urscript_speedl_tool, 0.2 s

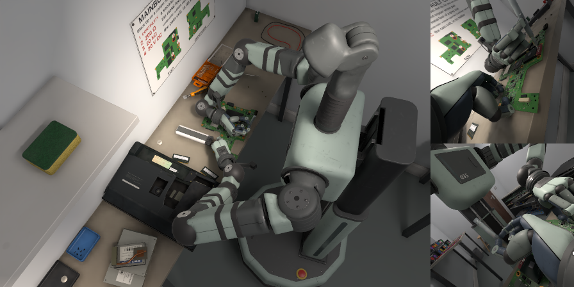R 92 1152 714, 100 -1 2, 2 0 -100, 0, tips 15 29 91, 16 46 92, 6 37 53, -9 36 47. L -23 1213 648, -15 91 39, 32 42 -85, 7, tips 15 -25 88, 15 -53 91, 5 -36 63, -8 -34 56. Base. Camera 1971, -3 87 49, 100 4 0

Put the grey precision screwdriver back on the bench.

speedl(in_tool([0.000, 0.018, -0.005, -0.74, 0.00, -0.01]), a=5) # right
rq_move(255) # right
set_thumb([0.000, 0.000, 0.000]) # right
set_index([0.000, 0.000, 0.000]) # right
set_middle([0.000, 0.000, 0.000]) # right
set_ring([0.000, 0.000, 0.000]) # right
speedl(in_tool([0.000, 0.000, 0.000, 0.00, 0.00, 0.00]), a=5) # left
rq_move(225) # left
set_thumb([0.000, 0.000, 0.000]) # left
set_index([0.000, 0.000, 0.000]) # left
set_middle([0.000, 0.000, 0.000]) # left
set_ring([0.000, 0.000, 0.000]) # left
set_base([0.000, 0.000, 0.00])
